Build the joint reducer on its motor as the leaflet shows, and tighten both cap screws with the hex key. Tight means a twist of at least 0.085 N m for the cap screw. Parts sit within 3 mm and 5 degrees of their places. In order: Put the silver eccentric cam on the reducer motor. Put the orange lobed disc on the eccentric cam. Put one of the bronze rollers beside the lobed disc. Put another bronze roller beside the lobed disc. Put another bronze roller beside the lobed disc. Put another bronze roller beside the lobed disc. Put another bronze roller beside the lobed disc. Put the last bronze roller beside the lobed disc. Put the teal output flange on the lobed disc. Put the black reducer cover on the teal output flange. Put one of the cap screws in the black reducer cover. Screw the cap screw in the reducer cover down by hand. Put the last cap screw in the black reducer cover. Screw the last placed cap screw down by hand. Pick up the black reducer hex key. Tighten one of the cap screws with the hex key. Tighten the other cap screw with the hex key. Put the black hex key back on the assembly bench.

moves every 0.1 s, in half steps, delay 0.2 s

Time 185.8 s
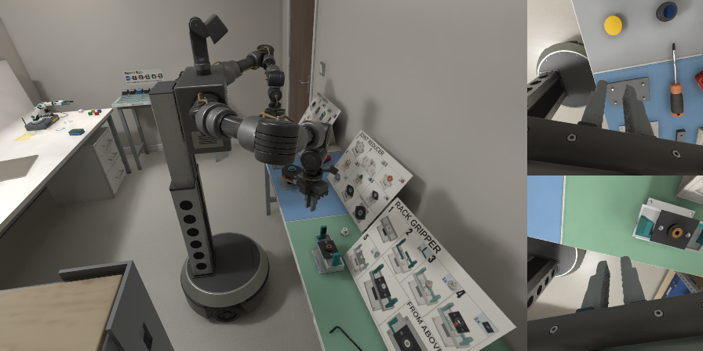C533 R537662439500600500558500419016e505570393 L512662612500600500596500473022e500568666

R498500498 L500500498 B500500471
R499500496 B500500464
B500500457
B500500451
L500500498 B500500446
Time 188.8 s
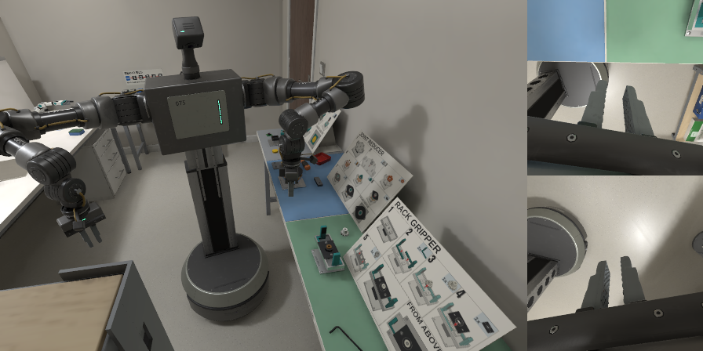C533 R354662405500600500430500428016e303570428 L520662461500600500492500400022e571568483

L502500501 B500500488
R503500499500498500500 L503500503
B508500499
R502500501 B523500500
L500502494 B538500501
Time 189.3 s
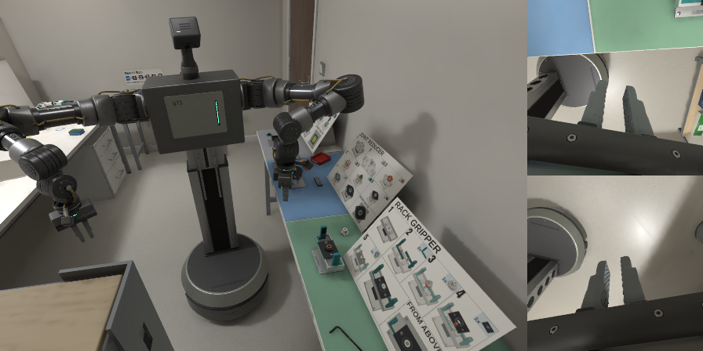C533 R347662409500600500426500432016e297570435 L516662456500600500485500401022e568568474

B548500501
B555500501
B555500501
B547500501
B537500500
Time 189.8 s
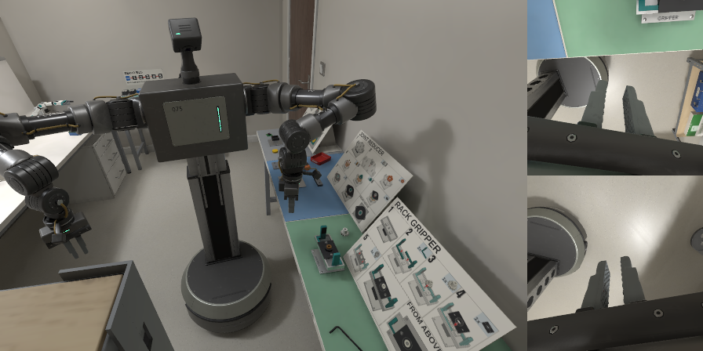C533 R352662389500600500427500432016e302570415 L520662436500600500485500401022e573568454

B522500500
B508500502
B500500506
B499500512
B499500520
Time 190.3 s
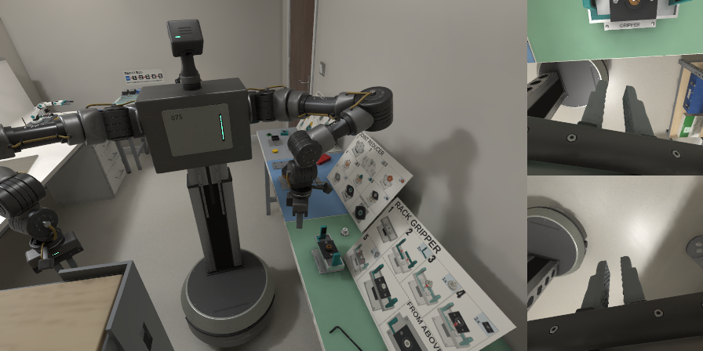C533 R356662373500600500427500432016e306570399 L525662419500600500486500401022e577568439

L503502497 B500500528
R504500495 B500500535
B500500541
R502498501 L500500504 B500500548
B500500554
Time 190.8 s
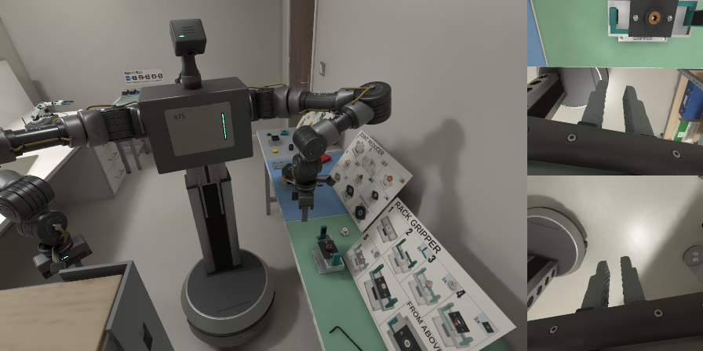C533 R366662367500600500433500426016e315570389 L531662428500600500494500400022e581568451

L501500503 B500500560
B500500564
B500500569
L502500501 B500500572
R500498503 L500500503500498500500 B500500577
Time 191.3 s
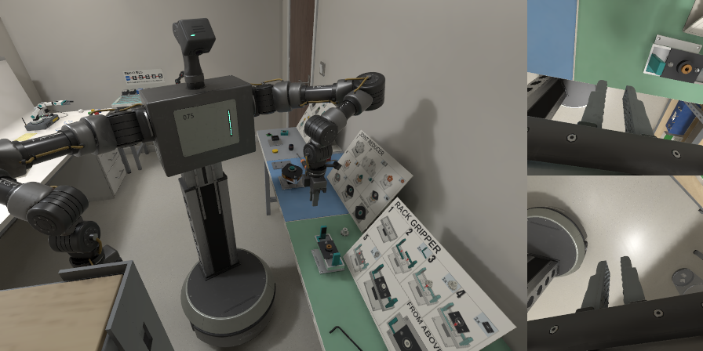C533 R395662356500600500449500414016e340570367 L542662450500600500515500401022e587568482

B500500580
B500500582
B500500584
B500500585
R501500502 B500500585
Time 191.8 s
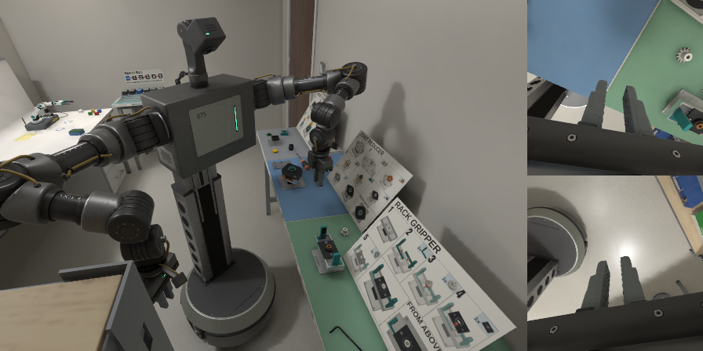C533 R436662351500600500476500403016e380570345 L551662483500600500543500410022e585569527

B500500586
B500500584
B500500583
B500500582
B500500579
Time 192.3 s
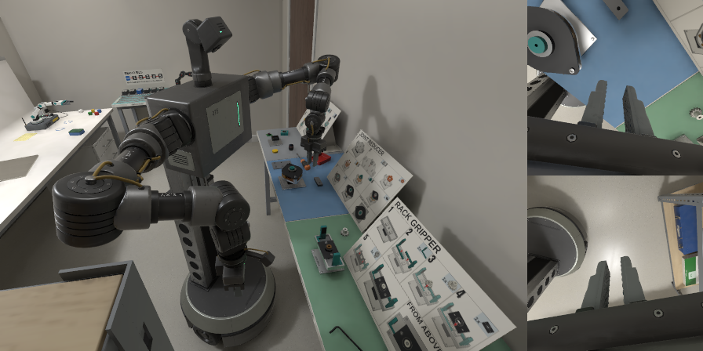C533 R481662359500600500507500400016e430570336 L550662520500600500569500428022e568569572

B500500575
B500500571
R498500498 B500500567
B500500563
B500500556
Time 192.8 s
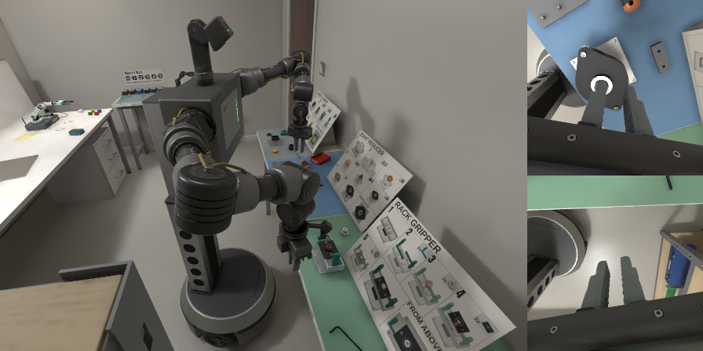C533 R519662378500600500536500407016e476570342 L538662552500600500587500450022e540569607

B500500550
L500498498 B500500545
B500500539
R498500498 B500500531
B500500524
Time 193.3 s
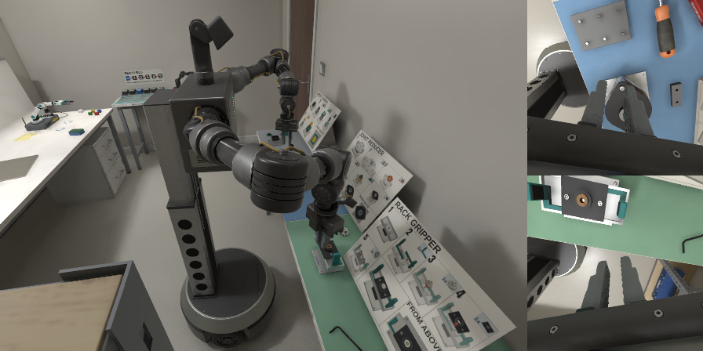C533 R541662398500600500554500416016e507570354 L524662572500600500595500469022e515569627

L500500498500502500500 B500500517
R499500498 B500500510
hold
hold
hold
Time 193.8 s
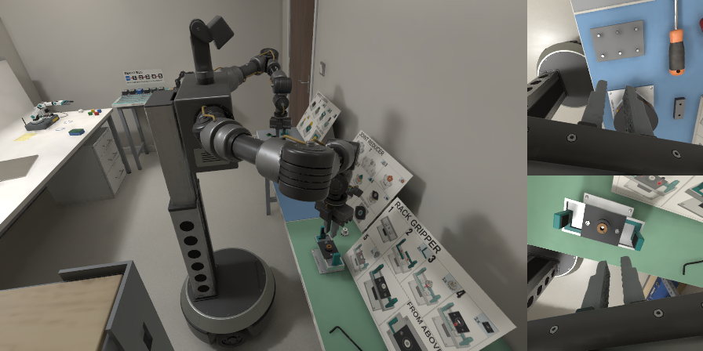C533 R548662407500600500561500421016e518570360 L518662579500600500597500476022e505569633

E486500
E459500
E427500
E406500
E404500
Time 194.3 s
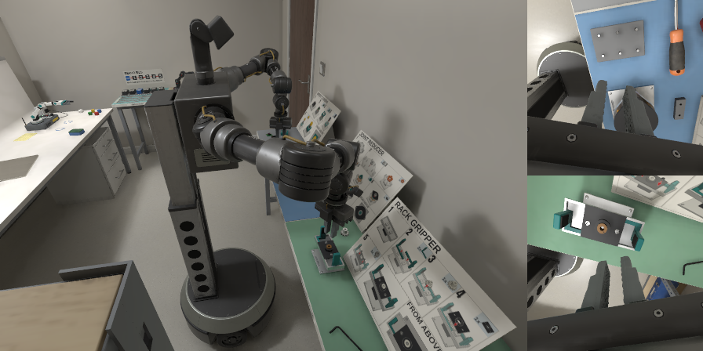C533 R548662407500600500561500421016e518570360 L518662579500600500597500476022e505569633

E425500
hold
R500500502
hold
hold
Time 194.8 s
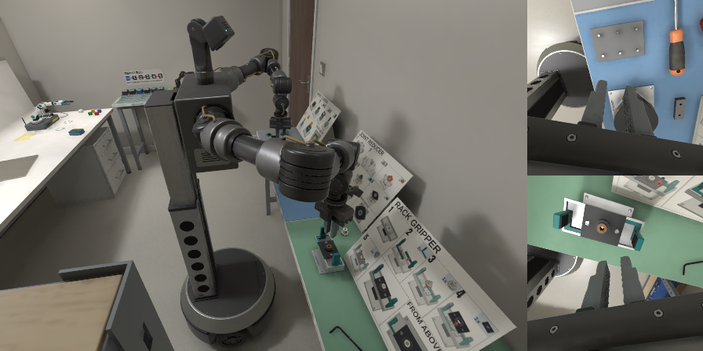C533 R548662407500600500561500421016e518570360 L518662579500600500597500476022e505569633

hold
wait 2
R502504481500488500506
R506510457500472500500
R509520426500454500500
R511528403500438500500
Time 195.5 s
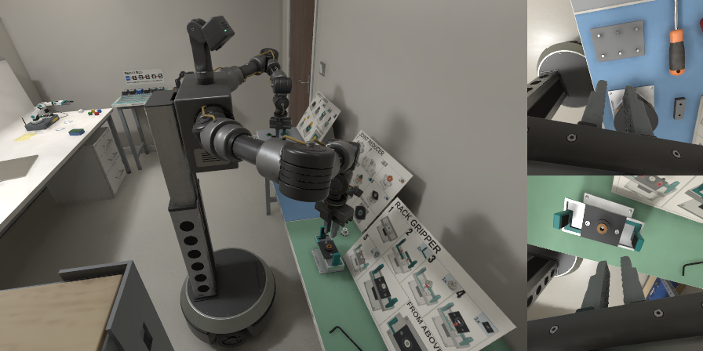C533 R549662406500600500563500422016e517570359 L518662579500600500597500476022e505569633

R512536386500428500500
R514540381500424498500
R514544381500422498500
R514548381498420499500
R515552383498418499500
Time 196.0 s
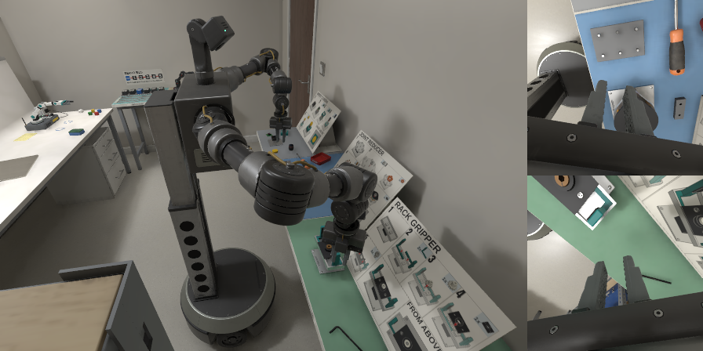C533 R551670382500600501594501465022e505577351 L518662579500600500597500476022e505569633

R515554385498418499500e495530497 Le500502500
R513552392500422498500e500530502
R511548403500432498500e510526506
R511536427498448499500
R507526453498464499500
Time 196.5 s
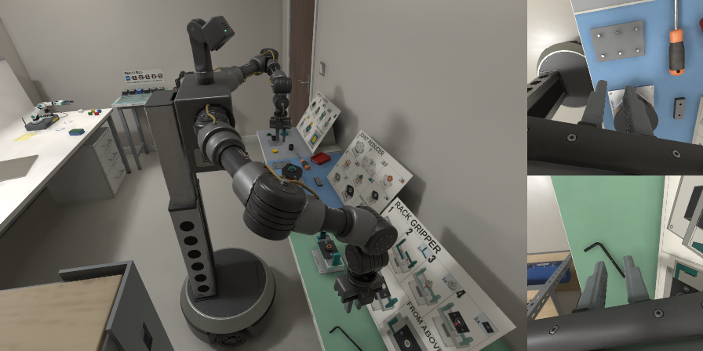C533 R555683352499600501594500534022e502583349 L518662579500600500597500476022e505569633

R505512478
R502502491500494498500 L499500502
hold
R500500502500500500500
hold
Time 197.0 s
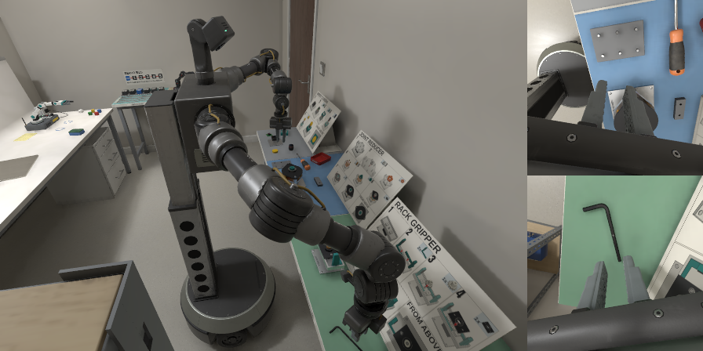C533 R556689341500600500581500558022e505586351 L518662579500600500597500476022e505569633

hold
R500518502
R499538504
R499552504
R499554506
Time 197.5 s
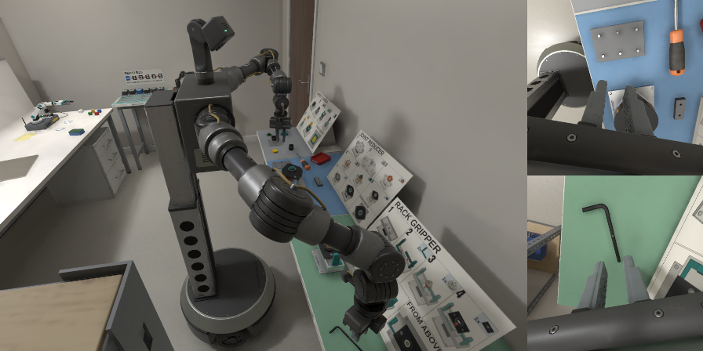C533 R556690341500600500581500558022e505586351 L518662579500600500597500476022e504569633

R501544504
R500532502
R500524500
R498520500
R500512500
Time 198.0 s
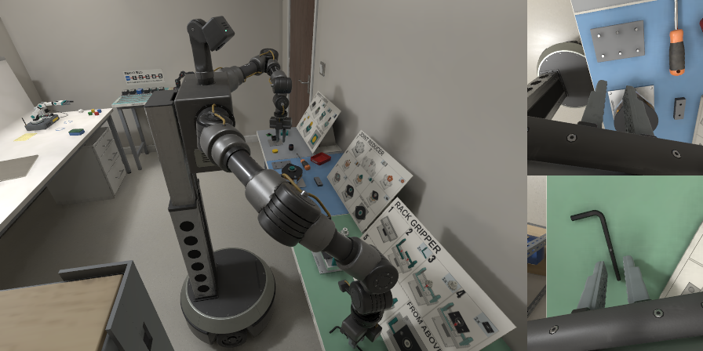C533 R556702342500600500581500558022e510593354 L518662579500600500597500476022e504569633

R500504500
hold
hold
R500500500500500500478
hold
hold
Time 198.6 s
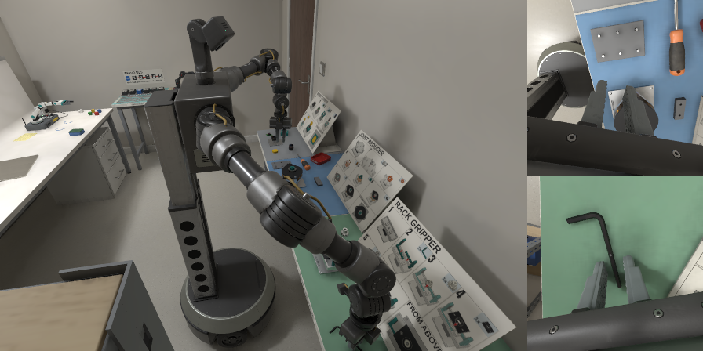C533 R556704342500600500581500558022e510594354 L518662579500600500597500476022e504569633

hold
hold
hold
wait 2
R500480500 L510496483498512492503
R500454500 L522492464494526483500
